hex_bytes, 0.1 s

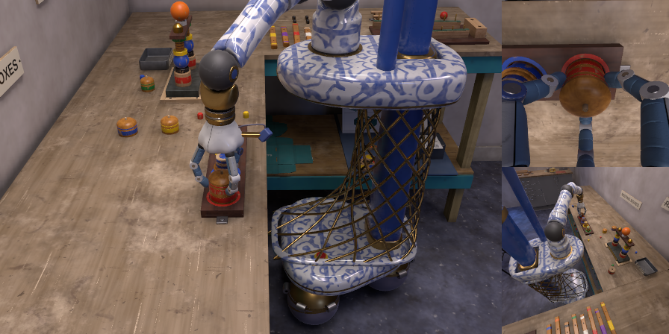R -73 618 885, -2 100 0, -52 -2 -85, 51, tips 0 -33 145, 28 17 145, -29 17 146. Base. Camera 1517, -1 55 83, 100 2 0

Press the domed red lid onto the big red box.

800800800800800800A4E80080080080F8027F77FA80C7F6800800800
